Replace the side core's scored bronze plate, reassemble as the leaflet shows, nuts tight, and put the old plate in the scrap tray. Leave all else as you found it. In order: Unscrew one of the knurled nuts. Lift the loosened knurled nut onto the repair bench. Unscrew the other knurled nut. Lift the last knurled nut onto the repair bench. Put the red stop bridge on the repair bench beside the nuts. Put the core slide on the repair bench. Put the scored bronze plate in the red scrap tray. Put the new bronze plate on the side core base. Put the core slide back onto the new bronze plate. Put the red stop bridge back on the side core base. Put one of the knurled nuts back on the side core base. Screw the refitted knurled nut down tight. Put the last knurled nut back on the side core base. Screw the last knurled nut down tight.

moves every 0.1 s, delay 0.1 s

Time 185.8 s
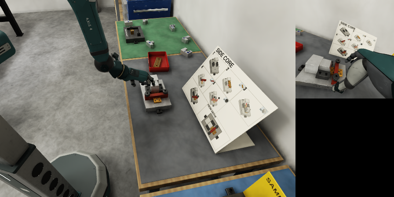C546 R490644410522593530597480489057t515498624i515596625m506544574e435515390

R476491497487488477500
R476491497487490477500
R478492497487491479500
R486495498491495486500
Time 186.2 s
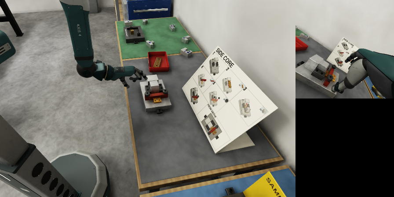C546 R481638408547586518586451512057t515497624i515596625m506544574e436519392

hold
hold
hold
hold
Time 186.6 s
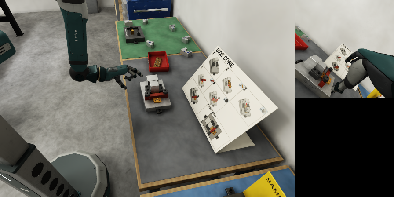C546 R478637407556581514579442520057t515497624i515596625m506544574e436523393

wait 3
R499500501
hold
R500500501500500500500
R500500500
hold
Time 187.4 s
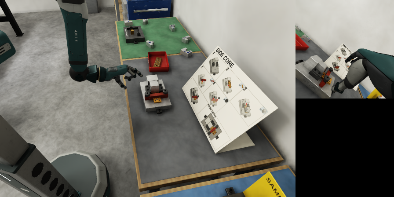C546 R478637407556581514579442520057t515497624i515596625m506544574e436523393

hold
hold
hold
hold
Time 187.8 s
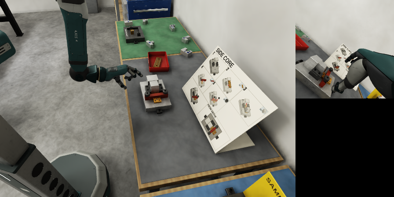C546 R478637407556581514579442520057t515497624i515596625m506544574e436523393

hold
hold
hold
hold
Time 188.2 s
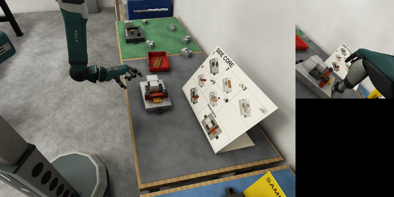C546 R478637407556581514579442520057t515497624i515596625m506544574e436523393

done
